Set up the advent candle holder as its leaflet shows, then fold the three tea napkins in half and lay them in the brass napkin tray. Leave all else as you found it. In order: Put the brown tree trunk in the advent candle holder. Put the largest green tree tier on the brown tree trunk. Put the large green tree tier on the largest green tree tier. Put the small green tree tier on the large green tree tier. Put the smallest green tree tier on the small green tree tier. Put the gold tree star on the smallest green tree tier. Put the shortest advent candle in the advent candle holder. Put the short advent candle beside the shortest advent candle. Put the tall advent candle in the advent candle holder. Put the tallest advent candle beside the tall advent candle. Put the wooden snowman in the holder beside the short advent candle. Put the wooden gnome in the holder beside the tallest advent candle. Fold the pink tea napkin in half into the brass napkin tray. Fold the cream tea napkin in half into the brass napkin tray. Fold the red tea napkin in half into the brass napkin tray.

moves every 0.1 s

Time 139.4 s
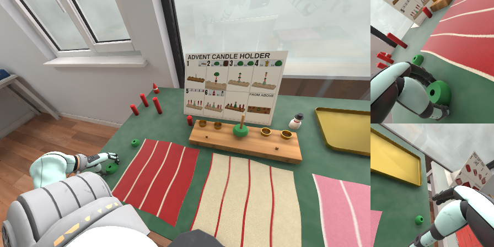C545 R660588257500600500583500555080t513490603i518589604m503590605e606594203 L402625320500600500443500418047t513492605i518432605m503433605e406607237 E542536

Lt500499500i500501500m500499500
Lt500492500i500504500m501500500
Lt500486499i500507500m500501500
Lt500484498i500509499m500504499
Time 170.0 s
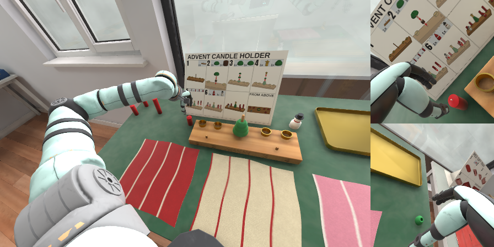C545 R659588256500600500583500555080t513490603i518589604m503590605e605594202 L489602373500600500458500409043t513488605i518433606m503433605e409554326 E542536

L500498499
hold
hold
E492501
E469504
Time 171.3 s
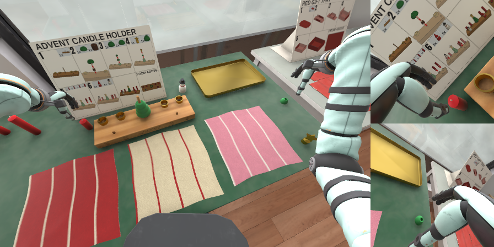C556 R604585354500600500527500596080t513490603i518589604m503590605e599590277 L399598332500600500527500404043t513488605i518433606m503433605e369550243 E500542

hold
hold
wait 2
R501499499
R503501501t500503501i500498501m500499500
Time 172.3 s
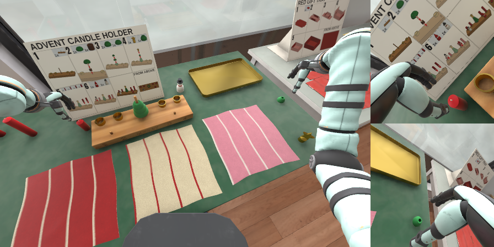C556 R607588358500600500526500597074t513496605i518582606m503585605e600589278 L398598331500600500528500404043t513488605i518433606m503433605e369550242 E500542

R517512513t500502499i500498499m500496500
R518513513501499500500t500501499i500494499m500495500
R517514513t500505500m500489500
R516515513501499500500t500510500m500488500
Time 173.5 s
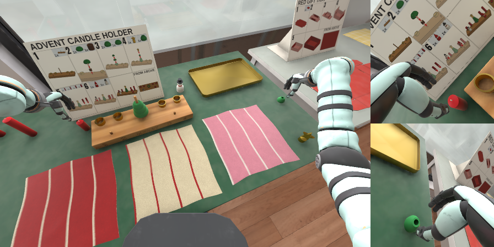C556 R621611370500600500524500597039t513515604i518566605m504567605e602587278 L398598331500600500528500404043t513488605i518433606m503433605e369550242 E500542

Rt500496500
hold
R500499499i500501500
hold
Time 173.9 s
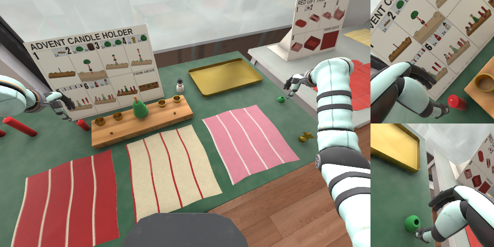C556 R621611370500600500524500597047t513510604i518570605m504569605e602587278 L398598331500600500528500404043t513488605i518433606m503433605e369550242 E500542

hold
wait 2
R500497498
hold
R500497498
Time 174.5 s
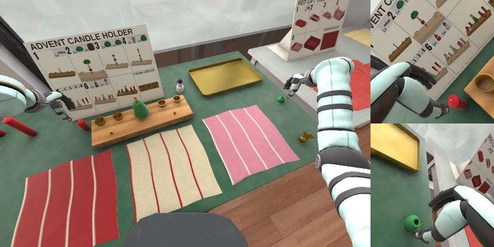C556 R621610370500600500524500597047t513510604i518569605m504569605e602587278 L398598331500600500528500404043t513488605i518433606m503433605e369550242 E500542

hold
hold
R500500499
R500503499
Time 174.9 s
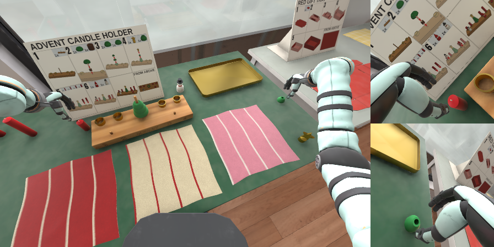C556 R621611370500600500524500597047t513510604i518569605m504569605e602587278 L398598331500600500528500404043t513488605i518433606m503433605e369550242 E500542

R500505499
R500507499
R500509499
R500511499
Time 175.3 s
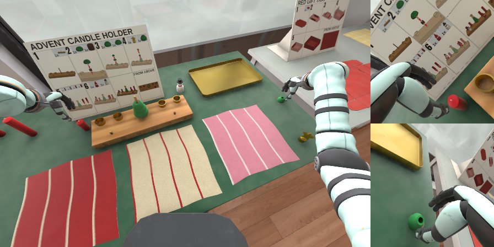C556 R621614370500600500524500597047t513509604i518569605m504569605e602588277 L398598331500600500528500404043t513488605i518433606m503433605e369550242 E500542

R500511499
R499511499500499500500
R499509499
R500507499
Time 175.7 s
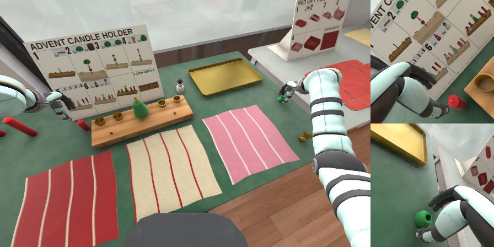C556 R620620370500600500523500597047t513509604i518569605m504569605e601590276 L398598331500600500528500404043t513488605i518433606m503433605e369550242 E500542

R500505499
R500503498
R500501498
hold
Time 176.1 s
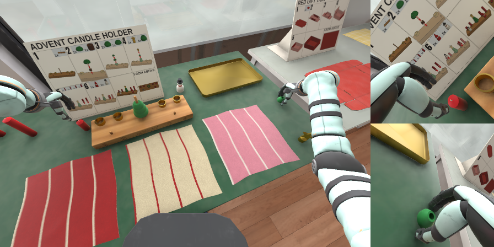C556 R621622370500600500523500597047t513509604i518569605m504569605e601590276 L398598331500600500528500404043t513488605i518433606m503433605e369550242 E500542

hold
Rt500505500i500495500m500496500
hold
Rt500505500i500495500m500496500
Rt500505500i500495500m500496500
Ri500495500m500496500
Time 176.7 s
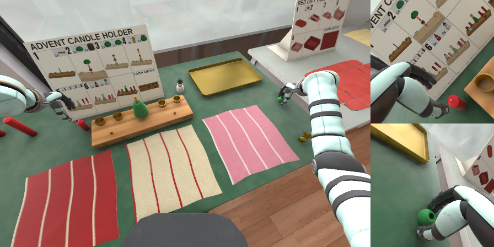C556 R621622370500600500523500597037t513514605i518564605m504565605e601590276 L398598331500600500528500404043t513488605i518433606m503433605e369550242 E500542

Rt500504500i500495500m500496500
Rt500504500i500495500m500496500
Rt500504500i500495500m500496501
Rt500499500i500499500m500496501
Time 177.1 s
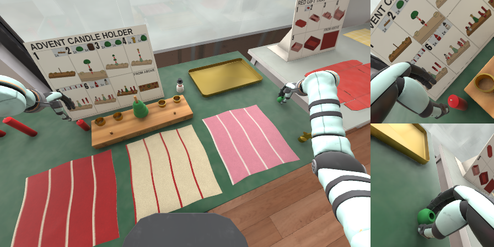C556 R621622370500600500523500597030t513517605i518560606m504560605e601590276 L398598331500600500528500404043t513488605i518433606m503433605e369550242 E500542

Rt500499500m500495500
Rm500494500
Rt500502500i500499500m500499500
Rt500508499i500495499m500499499
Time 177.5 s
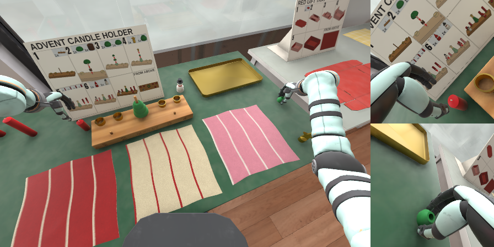C556 R621622370500600500523500597029t513516605i518559606m504556606e601590276 L398598331500600500528500404043t513488605i518433606m503433605e369550242 E500542

Rt501514497i500492498m500498498
Rt501516496i500491497m500496498
Rt501513497i500493498
Rt500509498i500494499m500496499
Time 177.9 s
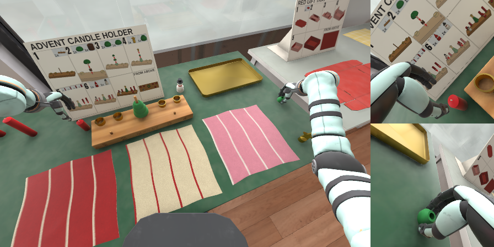C556 R621622370500600500523500597026t513518604i518558605m503557605e601590276 L398598331500600500528500404043t513488605i518433606m503433605e369550242 E500542

hold
Ri499494499
hold
hold
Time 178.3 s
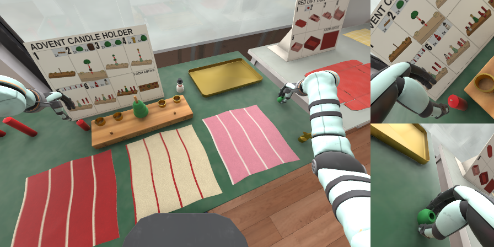C556 R621622370500600500523500597026t512518604i518558605m503557605e601590276 L398598331500600500528500404043t513488605i518433606m503433605e369550242 E500542

R500497499
R500495499
R501491499
R501487499
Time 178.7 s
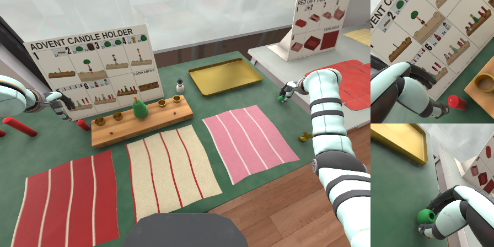C556 R621619370500600500523500597026t512518604i518558605m503557605e601590276 L398598331500600500528500404043t513488605i518433606m503433605e369550242 E500542

R500479499
R499471499
R493465498
R485463496499499500500
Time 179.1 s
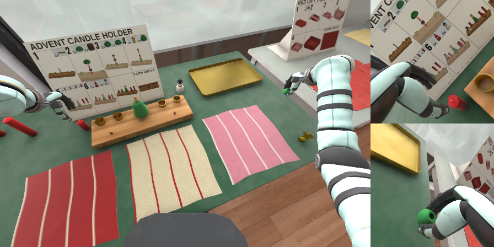C556 R618607369500600500523500597026t512518604i518558605m503557605e602587278 L398598331500600500528500404043t513488605i518433606m503433605e369550242 E500542

R474469494499496500500
R464477493500493500500t501512498i500492498
R459485492500492500500t501513498
R457489492499492501500t501514497i500491498m500495499
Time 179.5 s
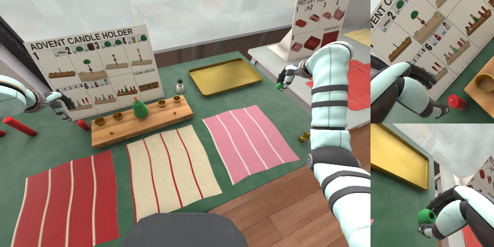C556 R603598367501600500513500599026t513518604i518557605m503557605e598589279 L398598331500600500528500404043t513488605i518433606m503433605e369550242 E500542

R457489492499493501500
R456489492500493501500
R456490492500492501500m501495498
R457490492499492500500
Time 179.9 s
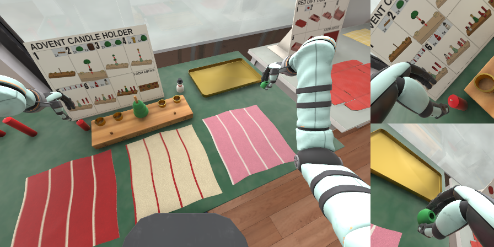C556 R583594364500600500502500600026t513519604i518557605m503556605e592592281 L398598331500600500528500404043t513488605i518433606m503433605e369550242 E500542

R457490492499493500500
R457490492500493501500
R457489492500493501500
R458490491499493500500
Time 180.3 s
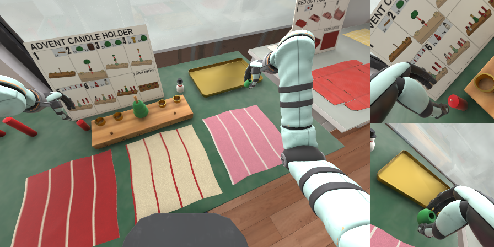C556 R564590361500600500492500600026t513519604i518557605m504557605e584593284 L398598331500600500528500404043t513488605i518433606m503433605e369550242 E500542

R458491492499492500500
R457490492500492501500
R457491492500493501500e476499507
R458492492500493501500e475498507
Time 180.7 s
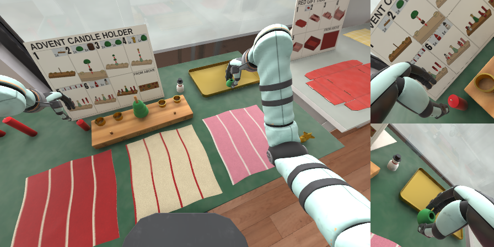C556 R544586358500600500480500598026t513519604i518557605m504557605e575592287 L398598331500600500528500404043t513488605i518433606m503433605e369550242 E500542

R458493493500492500500t501511498i499492498m500496499
R458492493500491500500t501510498i499493498
R458493493500491501500
R458494493500491501500t501511498e485491506
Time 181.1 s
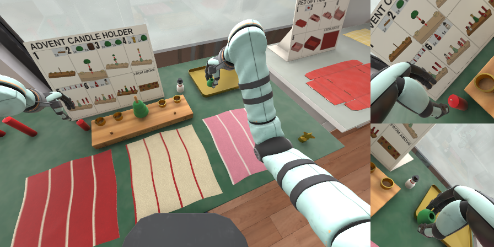C556 R527584355500600500469500595026t513518605i518557605m504557605e565590290 L398598331500600500528500404043t513488605i518433606m503433605e369550242 E500542

R458494492500492500500t501510498e490488508
R458494492500492501500t501512497e493485509
R457495493500491501500t501513497i499492498e491484509
R458494494500491501500t501514497i499491498m500495498e490482510
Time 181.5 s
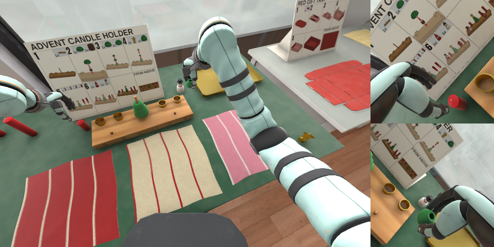C556 R505582353501600499455501589026t513518604i518557605m503557606e560584294 L399598331500600500528500404043t513488605i518433606m503433605e369551242 E500542

R458494493500491501500e490481510
R458495493500492501500e489478510
R458495493500492501500e488476509
R458495492500491501500e488473509
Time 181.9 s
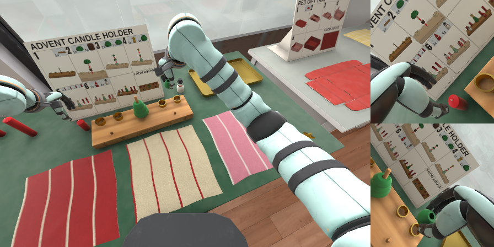C556 R486581350501600499444501583026t513518604i517557605m503556605e555574298 L399598331500600500528500404043t513488605i518433606m503433605e369550242 E500542

R458497491501494501500e487471509
R459500491500497502500e485471507
R465501492500499502500e483477503
R472501493e481487499
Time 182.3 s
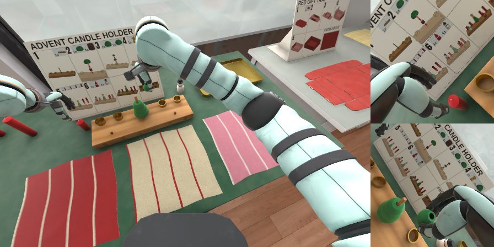C556 R469582347501600500441501580026t513518604i517557605m503556605e548562301 L399598331500600500528500404043t513488605i518433606m503433605e370550242 E500542

R479501494
R486501495
R493500497t500509498i500494498m501497499
hold
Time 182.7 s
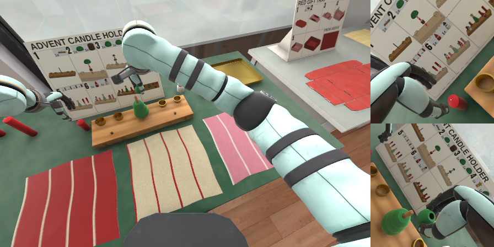C556 R463583345500600500441501581026t513518604i518557605m503556605e543561300 L399598331500600500528500404043t513488605i518433606m503433605e370550242 E500542

hold
hold
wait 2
R502498498
hold
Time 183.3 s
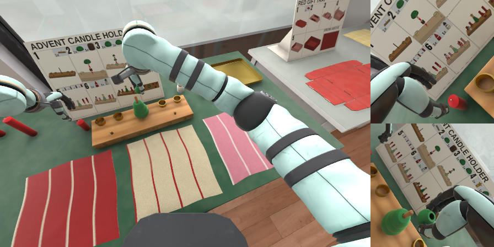C556 R463583345500600500441500581026t513518604i518557605m504556605e543561300 L399598331500600500528500404043t513488605i518433606m503433605e370550242 E500542

R502498499
hold
hold
R500498498
R498499497
